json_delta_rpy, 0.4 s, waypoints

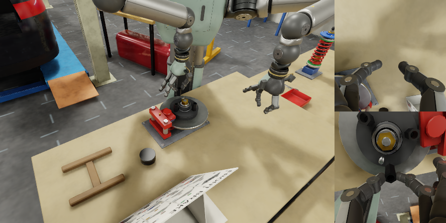R 262 -6 167, 0 -1 -100, 55 -84 1, 13, tips 0 -16 144, 23 78 145, 0 15 146, -23 86 142. L 376 345 194, 0 1 -100, 92 40 0, 28, tips 0 24 145, 23 -102 129, 0 -22 147, -23 -102 129. Base. Camera 1030 42 707, -74 -10 -67, -14 99 1

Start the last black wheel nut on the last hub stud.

{"right": {"position": {"x": -5.9, "y": 19.2, "z": -7.1}, "rotation": {"roll": 0.6, "pitch": 0.0, "yaw": 7.4}, "grip": 0.00, "thumb": {"thumb_x": 0.0, "thumb_y": 10.9, "thumb_z": -4.8}, "index": {"index_x": 0.0, "index_y": -0.4, "index_z": 0.2}, "middle": {"middle_x": 0.0, "middle_y": -19.9, "middle_z": -8.9}, "ring": {"ring_x": 0.0, "ring_y": 3.0, "ring_z": -2.1}}, "left": {"position": {"x": 0.2, "y": -0.9, "z": 0.1}, "rotation": {"roll": 0.1, "pitch": 0.0, "yaw": 0.0}, "thumb": {"thumb_x": 0.0, "thumb_y": -0.2, "thumb_z": 0.8}, "index": {"index_x": 0.0, "index_y": 0.4, "index_z": 0.5}, "middle": {"middle_x": 0.0, "middle_y": 0.5, "middle_z": 0.2}, "ring": {"ring_x": 0.0, "ring_y": -0.1, "ring_z": -0.1}}, "base": {"forward": 0.0, "left": 0.1, "turn_left": 0.0}}
